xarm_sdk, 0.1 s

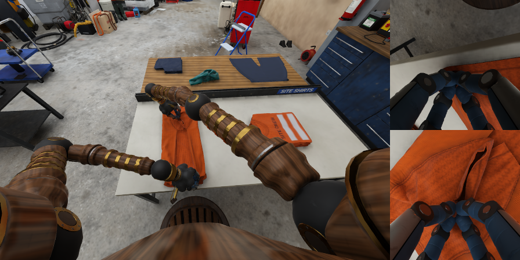R 781 72 45, 1 -46 -89, -2 89 -46, 4, tips 0 -10 180, 12 2 180, 0 14 180, -12 2 180. L 291 -24 38, 1 -50 -87, -36 81 -47, 0, tips 0 11 179, 8 1 180, -1 -8 181, -14 -2 178. Base. Head -5 55. Camera 109 -3 806, 57 -5 -82, -9 -100 0
right.set_servo_cartesian([780.6, 71.5, 45.4, -152.9, -0.2, -178.7])
right.set_gripper_position(18)
right.move_thumb(0.0, -9.8, 179.7)
right.move_index(11.9, 1.6, 179.6)
right.move_middle(0.4, 13.8, 180.3)
right.move_ring(-12.3, 2.0, 180.1)
left.set_servo_cartesian([291.3, -23.8, 38.4, -151.7, -9.9, -161.2])
left.set_gripper_position(0)
left.move_thumb(0.0, 11.0, 179.0)
left.move_index(8.2, 0.8, 179.6)
left.move_middle(-0.9, -8.4, 181.0)
left.move_ring(-13.7, -1.6, 178.0)
base.move(0.0, 0.0, 0.0)
head.move(-5.0, 54.9)

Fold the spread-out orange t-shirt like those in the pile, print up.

right.set_servo_cartesian([780.7, 73.4, 45.6, -152.8, -0.1, -178.7])
right.set_gripper_position(0)
right.move_thumb(0.0, 17.2, 159.2)
right.move_index(-24.6, -0.4, 149.1)
right.move_middle(0.4, -24.7, 148.8)
right.move_ring(26.7, 0.1, 148.3)
left.set_servo_cartesian([291.4, -23.0, 38.7, -151.7, -9.9, -161.2])
left.move_thumb(0.0, -14.5, 160.0)
left.move_index(-26.8, -0.2, 149.1)
left.move_middle(0.1, 31.6, 148.0)
left.move_ring(20.3, 0.4, 151.0)
head.move(-5.1, 55.0)
